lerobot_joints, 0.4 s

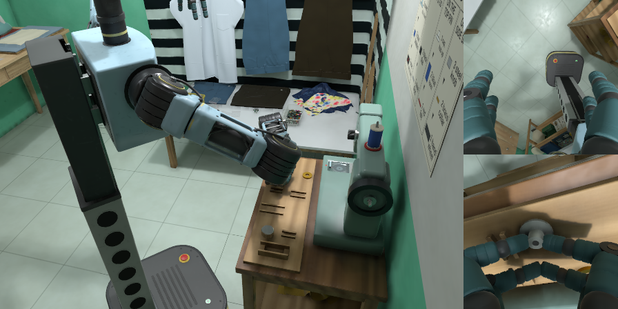R joints 55 40 -88 99 50 -82 34, 438 -184 11, 10 -18 -98, 86 51 0, 10, tips 19 -18 107, 19 8 107, -19 5 107, -19 -6 107. L joints 158 59 -127 104 127 -107 130, 382 293 474, 0 0 -100, 0 -100 0, 112, tips 19 66 131, 19 -66 131, -19 -66 131, -19 66 131. Torso joints 720. Base. Camera -116 -927 819, 36 72 -59, 87 -48 -5
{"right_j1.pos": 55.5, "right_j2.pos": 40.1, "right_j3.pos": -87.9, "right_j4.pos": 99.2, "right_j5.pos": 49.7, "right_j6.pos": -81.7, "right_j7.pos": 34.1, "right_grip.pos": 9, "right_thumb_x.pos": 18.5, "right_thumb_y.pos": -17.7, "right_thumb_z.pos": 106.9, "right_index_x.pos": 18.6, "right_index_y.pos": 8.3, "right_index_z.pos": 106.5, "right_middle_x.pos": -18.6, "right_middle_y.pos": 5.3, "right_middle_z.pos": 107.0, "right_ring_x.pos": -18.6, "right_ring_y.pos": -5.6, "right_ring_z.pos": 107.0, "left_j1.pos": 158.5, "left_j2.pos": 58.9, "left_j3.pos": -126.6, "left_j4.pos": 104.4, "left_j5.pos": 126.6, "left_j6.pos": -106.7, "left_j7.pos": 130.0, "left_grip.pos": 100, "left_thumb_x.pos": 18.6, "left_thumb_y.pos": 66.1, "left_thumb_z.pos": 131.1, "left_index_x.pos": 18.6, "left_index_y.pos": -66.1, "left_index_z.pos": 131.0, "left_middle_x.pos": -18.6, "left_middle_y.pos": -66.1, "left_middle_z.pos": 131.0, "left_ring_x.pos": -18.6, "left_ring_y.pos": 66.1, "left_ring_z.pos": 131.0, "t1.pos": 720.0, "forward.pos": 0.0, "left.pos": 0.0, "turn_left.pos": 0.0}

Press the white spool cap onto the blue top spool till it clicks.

{"right_j1.pos": 56.8, "right_j2.pos": 41.4, "right_j3.pos": -86.9, "right_j4.pos": 101.9, "right_j5.pos": 51.0, "right_j6.pos": -83.7, "right_j7.pos": 33.9, "right_grip.pos": 0, "right_thumb_x.pos": 18.5, "right_thumb_y.pos": -12.6, "right_thumb_z.pos": 104.0, "right_index_x.pos": 18.6, "right_index_y.pos": 0.3, "right_index_z.pos": 101.5, "right_middle_x.pos": -18.6, "right_middle_y.pos": -3.6, "right_middle_z.pos": 101.1, "right_ring_x.pos": -18.6, "right_ring_y.pos": 2.3, "right_ring_z.pos": 101.0, "left_j1.pos": 158.5, "left_j2.pos": 59.0, "left_j3.pos": -126.5, "left_j4.pos": 104.4, "left_j5.pos": 126.6, "left_j6.pos": -106.8, "left_j7.pos": 130.0, "left_grip.pos": 100, "left_thumb_x.pos": 18.6, "left_thumb_y.pos": 66.1, "left_thumb_z.pos": 131.1, "left_index_x.pos": 18.6, "left_index_y.pos": -66.1, "left_index_z.pos": 131.0, "left_middle_x.pos": -18.6, "left_middle_y.pos": -66.1, "left_middle_z.pos": 131.0, "left_ring_x.pos": -18.6, "left_ring_y.pos": 66.1, "left_ring_z.pos": 131.0, "t1.pos": 720.1, "forward.pos": 0.0, "left.pos": 0.0, "turn_left.pos": 0.0}
